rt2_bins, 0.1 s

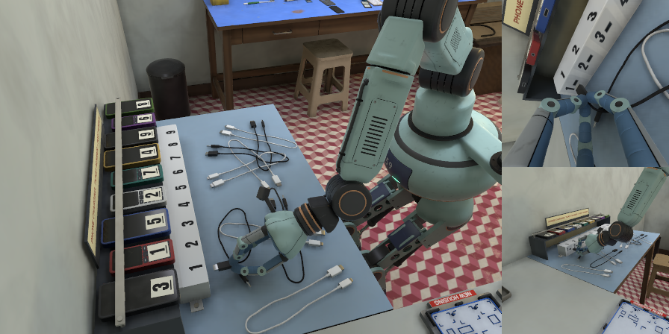R 588 296 41, 87 2 -50, -50 -1 -87, 0, tips 0 -5 144, 9 4 147, -8 4 147. Base. Camera 666 722 672, -18 -73 -66, -97 25 0

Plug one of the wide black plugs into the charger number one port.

0 129 128 128 128 127 126 237 128 128 128 128 128 128 128 128 128 128 128 128
